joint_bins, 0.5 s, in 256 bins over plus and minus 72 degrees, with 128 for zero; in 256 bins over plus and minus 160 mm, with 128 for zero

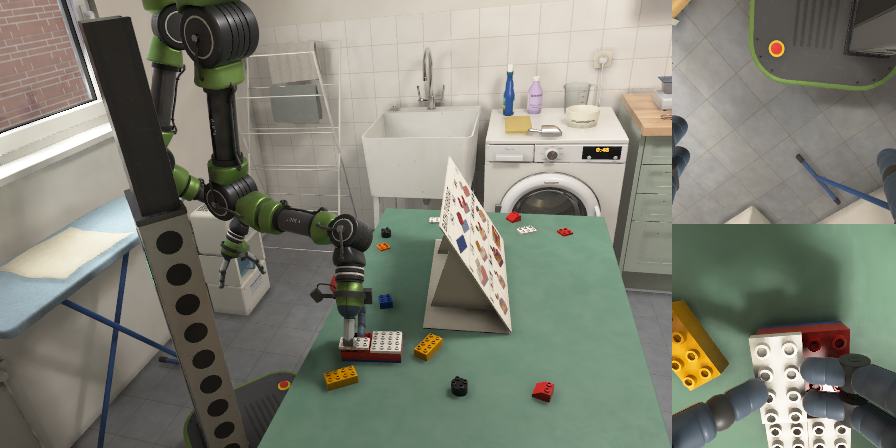R joints 62 -17 107 -40 -74 -109, 157 -523 917, -4 -4 -100, 60 80 -5, 20, tips 0 -18 129, 12 18 131, -12 18 131. L joints 0 -29 79 0 -87 0, 103 220 721, 4 -1 -100, -100 0 -4, 126, tips 0 75 145, 12 -74 147, -12 -74 147. Torso joints 802. Base. Camera -204 -1295 1627, 37 82 -44, 88 -46 -11

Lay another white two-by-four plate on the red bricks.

129 128 126 128 130 129 9 128 128 128 128 128 128 128 128 128 128 128 128 128 128 128 255 128 128 128 128 128 128 128 128 128 128 128 128 128
